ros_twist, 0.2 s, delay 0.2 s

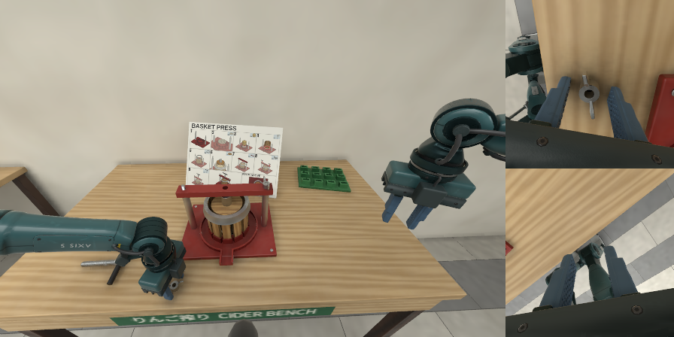R 366 -324 249, 0 -1 -100, -45 -89 1, 34. L 362 199 16, -1 0 -100, 97 -23 -1, 44. Base. Head -2 34. Camera 118 -4 553, 83 -3 -56, -4 -100 0

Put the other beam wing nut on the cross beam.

right_twist: {linear: {x: 0.000, y: 0.000, z: 0.000}, angular: {x: 0.00, y: 0.00, z: 0.00}}
right_gripper: {position: 0.034}
left_twist: {linear: {x: 0.000, y: 0.000, z: 0.000}, angular: {x: 0.00, y: 0.00, z: 0.00}}
left_gripper: {position: 0.008}
cmd_vel: {linear: {x: 0.000, y: 0.000}, angular: {z: 0.00}}
head: {pan: 0.00, tilt: 0.00}
